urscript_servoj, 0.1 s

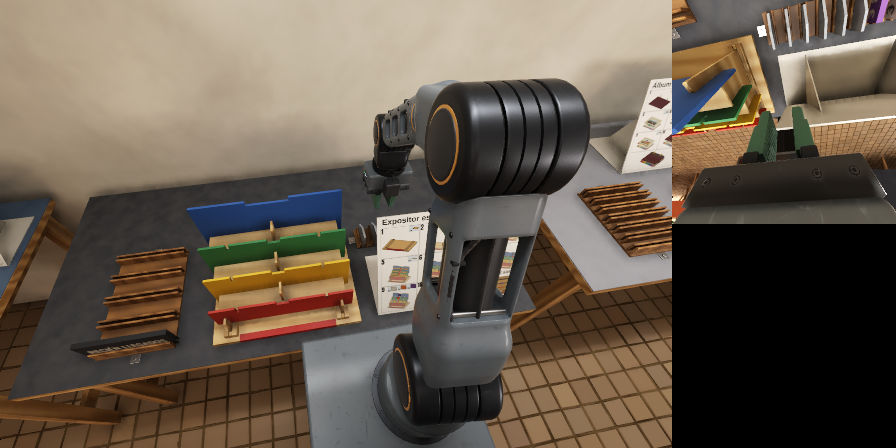R joints 5 18 114 0 50 -5, 458 -34 294, -4 1 -100, 0 -100 -1, 22. Torso joints 590. Base. Camera 12 154 848, 57 -10 -81, -17 -99 0
servoj([0.0863, 0.3177, 1.9856, 0.0043, 0.8763, -0.0918])
rq_move(194)
set_torso([0.590])
set_base([0.000, 0.000, 0.0000])

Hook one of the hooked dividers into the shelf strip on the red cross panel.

servoj([0.1935, 0.4202, 1.8398, -0.0233, 0.9588, -0.1770])
set_base([0.000, 0.000, 0.0001])
